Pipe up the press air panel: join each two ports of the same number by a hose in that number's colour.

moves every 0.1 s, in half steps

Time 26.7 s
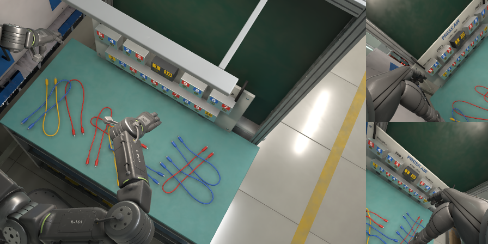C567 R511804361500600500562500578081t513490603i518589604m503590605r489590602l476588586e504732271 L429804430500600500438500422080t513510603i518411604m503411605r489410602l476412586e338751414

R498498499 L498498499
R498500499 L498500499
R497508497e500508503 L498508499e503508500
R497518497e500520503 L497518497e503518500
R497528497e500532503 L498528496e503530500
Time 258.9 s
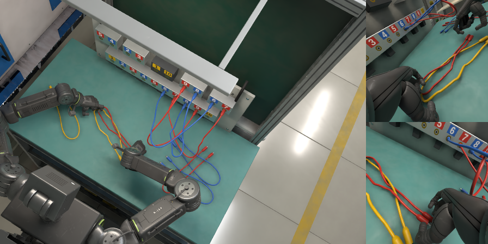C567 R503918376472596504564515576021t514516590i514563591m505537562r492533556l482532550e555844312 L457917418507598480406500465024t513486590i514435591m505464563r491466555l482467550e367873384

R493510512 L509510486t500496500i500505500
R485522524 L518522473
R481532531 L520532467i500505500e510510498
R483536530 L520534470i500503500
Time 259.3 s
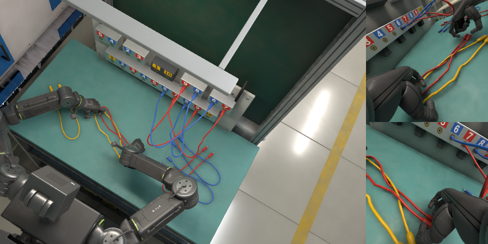C567 R501921379472596504564516576021t514516590i514563591m505537562r492533556l482532550e552846315 L459921415507598480406500465018t513482590i514440591m505464563r491466555l482467550e367875384

R489534519 L512532479t500498500
R494532508 L507530488t501497500
R499520502 L502520494t500499500i500502500
R500510497 Lt501495498i501507498m500500498r500500498l500500499
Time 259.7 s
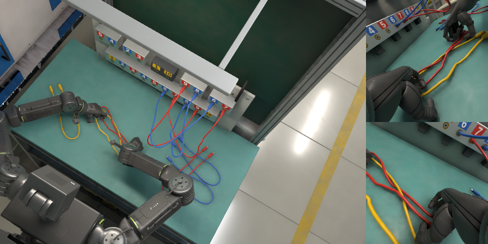C567 R499926382472596504564515576021t514516590i514562590m505537562r492533556l482532550e550849318 L461926413508598480406500465014t514480590i514442591m505464563r491466555l482467550e368876383

Lt500500499i500501500m500500499r501500500l500501500
Ri500501502 Lt501494498i501506498m500500498r500500499l500500499
L498502499t500501501i499497502m500500501r500500501l500500501
Ri499501503
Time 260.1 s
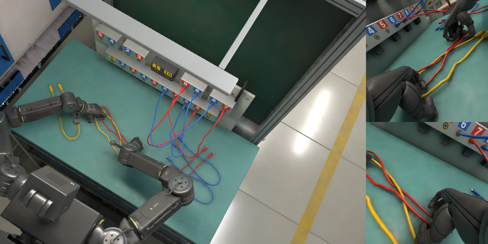C567 R500926382473596505564514576021t514516590i514562590m505537562r492533556l482532550e550850318 L461926413508598480406500465009t514476589i515445590m505464561r492466555l482467549e369877383

Li499495503
hold
Rt500504500i500497502 Lt501496500i500502501
Rt500505500i500496501 Li500504501
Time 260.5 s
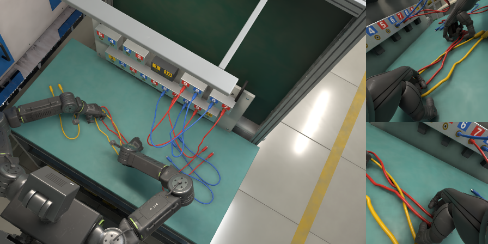C567 R499926382473596505564514576020t514517590i514562591m505537562r492533556l482532550e550850318 L461926413508598480406501465011t514478590i515444591m505464562r492466555l482467550e368877383

hold
Ri500496501 Lt500497500i500504500
Rt500502500i500496501 Li501505500
hold
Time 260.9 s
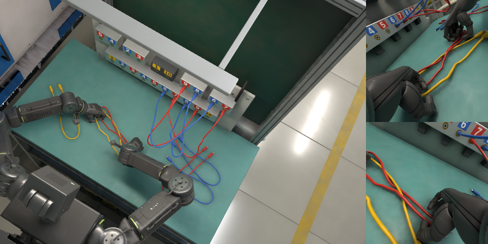C567 R500926382473596505564514576013t514521590i514557590m505537562r492533556l482532550e550850318 L461926413508598480406501465005t515473590i515447591m505464562r492466555l482467550e369877383

R498506496t501502500i500497501 Lt500498500i500501500
Rt501503500i500497502 Lt500498500i500498500
Ri500497502 Lt500498500
R498506496499500502500t500503500i500497502 Lt500497500
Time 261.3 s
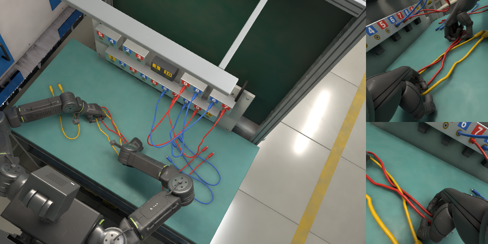C567 R499926382473596504564515576008t514524590i515553590m505537562r492533556l482532550e550850318 L461926413508598480406500465003t515471590i515448591m505464562r492466555l482467550e368877383

Rt500503500i500497501 Lt500496500i499499501
Rt500503500i500497501
Rt500503500i500497501 Lt500497500
Rt500503500i500497501 Lt500497500
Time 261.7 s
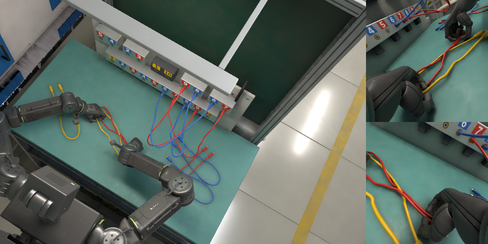C567 R499926382472596504564515576004t514527590i515549590m505537562r492533556l482532550e550850318 L461926413508598480406500465000t515468591i515448591m505464562r492466555l482467550e368877383

Rt500503500i500497501 Lt500497500
Rt500504500i500497501 Lt500497500
Rt500505500i500497501 Lt500497500
Ri500496501 Lt500497500
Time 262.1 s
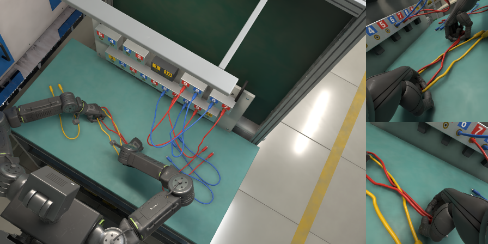C567 R499926382472596504564515576002t514528591i515548591m505537562r492533556l482532550e550850318 L461926413508598480406500465000t515465591i515448591m505464562r492466555l482467550e368877383

Rt500503498i500499500 Lt500496500
Rt501509495i501493497m500500498r500500498l500501499
Rt502515491i502488493m500500497l500500498 Lt500499499i500500501
Rt503517490i503486492r500500497 Lt501494495i501506498m500500499r500500499l501500499
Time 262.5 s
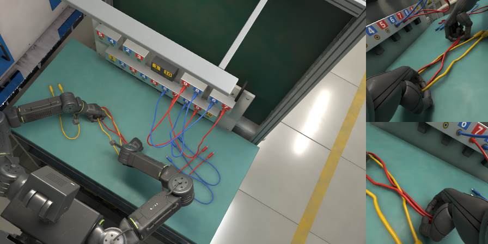C567 R499926382472596504564515576001t514529591i516547591m505537561r492533555l482533549e550850318 L461926413508598480406500465000t515463591i515447591m505464562r492466555l482467550e368877383

Rm500500497l501500498 Lt502488492i502511495m500500497r500500497l501500498
Rm500500497r500500498l501500498 Lt503486490i503514493
Rr500500498 Lm500500497l501500498
Ri502490495m500500497r500500498l500500498 Lm500500497r500500498l500500498
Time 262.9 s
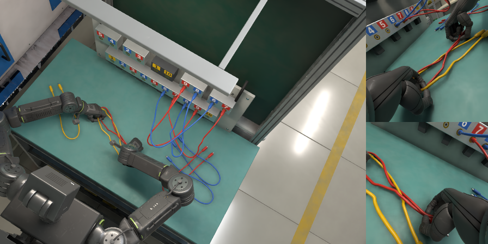C567 R499927382472596504564515576000t514530590i516544588m505537557r492533552l483533547e550850318 L461926413508598480406500465000t515462589i515449590m505463559r492466553l483467548e368877383

Rr500500498l500500498 Lr500500498
Rm500500498r500500498 Li502513495m500500497r500500498l500500498
Rm500500498r500500498l500500498 Lr500500498
Rm500500498r500501498 Lm500500498r500500498l500499498
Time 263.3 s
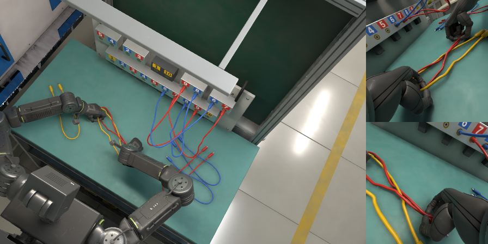C567 R499927382472596504564515576000t514530590i516544589m506537555r492533550l482533545e550850318 L461926413508598480406500465000t515462589i515449589m505463556r492466551l482467546e368877383

Rm500501498l500501499 Lm500500498r500500498
Lr500499498l500499498
Rr500501499 Lm500499498
Rl500501499 Ll500499499
L500494497r500499499l500499499
Rr499501499 L498476499
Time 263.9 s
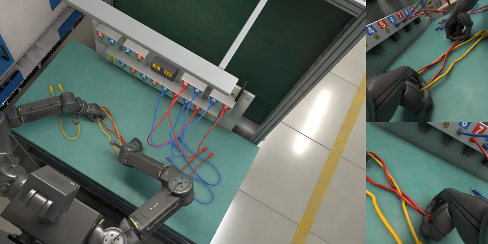C567 R499927382472596504564515576000t514530590i516544588m506538553r492535548l482534543e550850318 L461926413508598480406500465000t515462589i515449590m505462553r492465548l482465543e368877383

Rl500501500 L493454502501502498500
L481432507502506491500r499499499
Rr500501500 L467418514504510485500
L455410519504514480500
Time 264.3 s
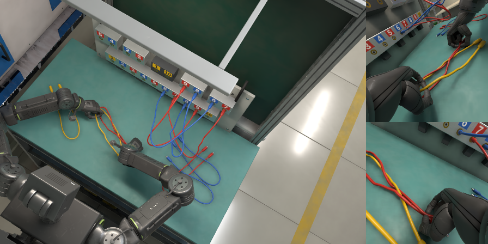C567 R499927382472596504564515576000t514530590i516544588m506538553r491536547l482535543e550850318 L458917414511598481405504468000t515462589i515449590m505462553r491464547l482465543e365873383

R501502490499500502500 L448408521505516475500
R502500470498496506500 L445406522503518474500
R504496449494492510500 L446404520505518473500
R507494433493490512500 L450398518505518473500
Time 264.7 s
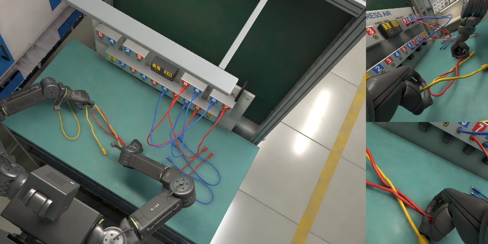C567 R499926379469595502562518577000t514530590i516544589m506538553r492536547l482535543e552850315 L450901418523596482404519478000t515462589i515449590m505462553r491464547l482465543e356866380

R509492427491488514500 L457392511505518473500
R513492425491488514500 L465388504505520473500
R518494426491490514500 L474382497506520471500
R525496427493490512500 L485378490506520471500
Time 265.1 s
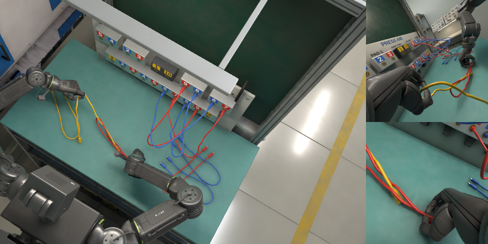C567 R501925366462593496555526579000t514530591i516544589m506538553r492536547l482535543e559848305 L443881420537591482407535489000t515462589i515449590m505462553r491464547l482465543e351862379

R533498426493490512500t502513493i502492497r500500499 L495376481506520471500e499480507
R541500427494492510500t502510495i501495499e532484422 L503374474506520471500
R546502429495492509500t501508496i500496500 L510372469506520471500
R548502431494494508500i501496499 L513372469505520470500
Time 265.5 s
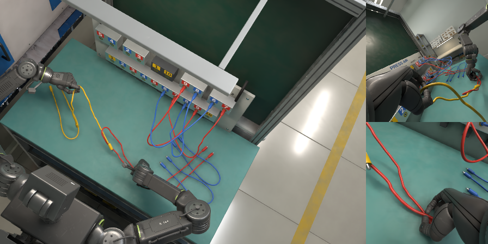C567 R507925354457590490549532581000t514530591i516544590m506538553r492536547l482535543e564846292 L444860416550585480414551502000t515462589i515449590m505462553r491464547l482465543e351858380

R548504433494494508500t502510494i501494498 L514374468505520470500
R547504438495494506500t502511494e514502415 L514376468505520470500
R538502448498494506500t501509495i500495499e509506424 L513378469506520471500
R524502465e504506451 L512388471505518475500
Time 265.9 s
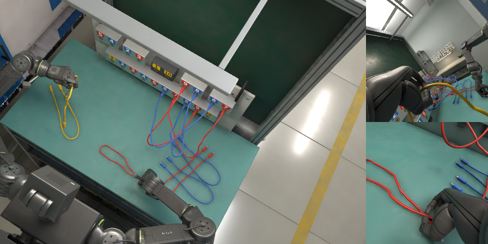C567 R515925343454588486545536582000t514529592i516544590m506538553r492536547l482535543e567845277 L446838411561576476425565513000t515462589i515449590m505462553r491464547l482465543e356858384

R510500485499498502500t502511494i501494498e501504480 L511402475504516477500
Re501500498 L508424481503512481500
Rt502513493i501493497 L506446487502508486500
hold
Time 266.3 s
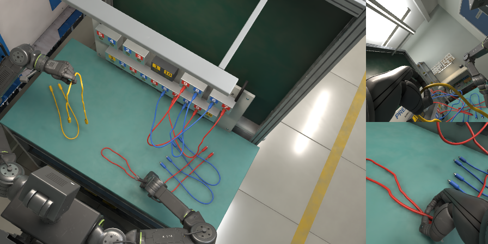C567 R516925342453587485544537582000t514529592i517544590m506538553r492536547l482535543e567845274 L448823408567569473434573520000t515462589i515449590m505462553r491464547l482465543e362856388

Rt502515492i501492496
Rt501511494i499494498
R500500497t501510494i499495498
hold
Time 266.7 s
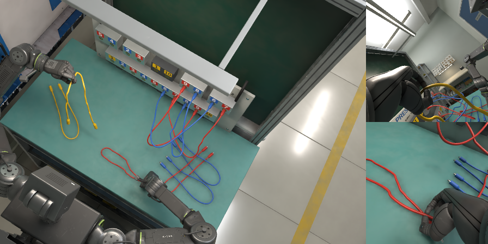C567 R516925342453587485544537582000t514529592i516544590m506538553r492536547l482535543e567845274 L448822407568568472435573521000t515462589i515449590m505462553r491464547l482465543e363856388

R500502497t502512493i501494497 L500498497
Rt502513492i501492496
Rt502514492i502491496
Rt502515491i501490495
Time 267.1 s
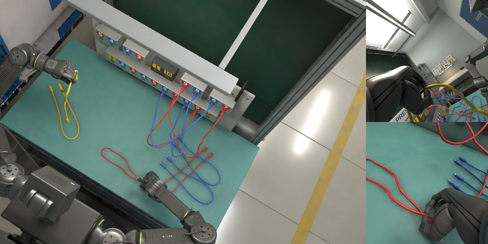C567 R516925341453587485544537582000t514529592i517543590m506538553r492536547l482535543e567845274 L448822407568568472435573521000t515462589i515449590m505462553r491464547l482465543e363856388

Rt501513492i500492496
Rt502514492
L505500494
Rt500504497i499501499m500499503r500499503l500500501 L520500483
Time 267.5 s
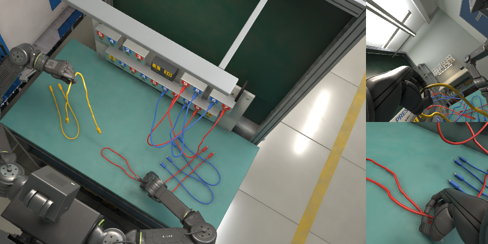C567 R516925341453587485544537582000t514529592i517543590m506538553r492536547l482535543e567845274 L448822407568568472435573521000t515462589i515449590m505462553r491464547l482465543e363856388

Rt499490500i498515502m500499507r500498507l501498504 L539500470
Rt499484498i497522502m500500507r500499505 L561498455
Rt499481499i497524502m500500505l500499503 L576498444e531498516
Rt499489499i496523501m500500504r500500502 L587498437e537496518
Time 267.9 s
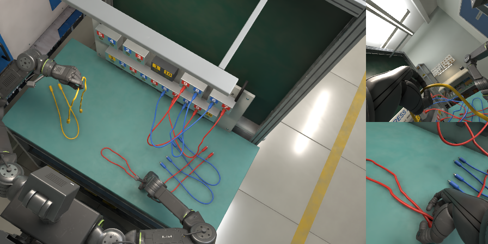C567 R516925341454587486544537582018t513516591i516556590m506537560r492534552l482534547e567845274 L457822401568568472435573521000t515462589i515449590m505462553r491464547l482465543e366857390

Rt500496500i496520500l500500501 L594498435e543494520
Ri496517500l500500501 L597498435e552494523
Ri496514500r500500502l500500501 L598498433e559490523
Ri496513502l500500501 L596498432e560490522
